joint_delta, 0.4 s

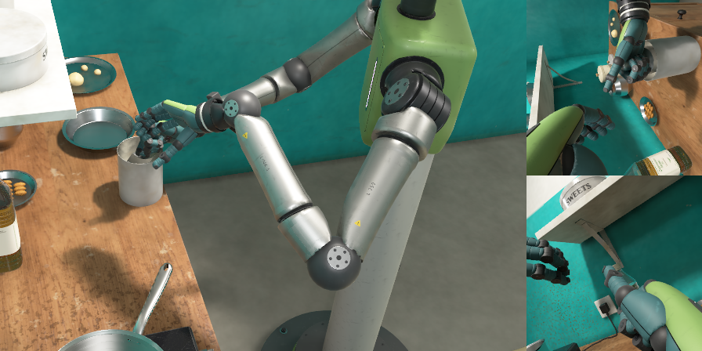R joints 37 12 -58 81 -28 4 129, 574 169 189, 2 98 -19, 91 6 40, 0, tips 66 95 79, 22 41 60, 5 38 54, -12 39 48, -28 43 62. L joints 35 55 -26 128 42 -68 -35, 553 264 293, 70 38 -60, -43 90 7, 91, tips 15 6 124, 21 -100 125, 4 -99 125, -12 -99 122, -27 -97 106. Camera 323 1380 1179, 0 -77 -64, -99 -8 9

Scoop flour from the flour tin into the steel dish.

R520511451549438444426500t499501500i500501497m500503500r500501499l500500499 L500500500500500500500501t500500500i500500500m500500500l499498499
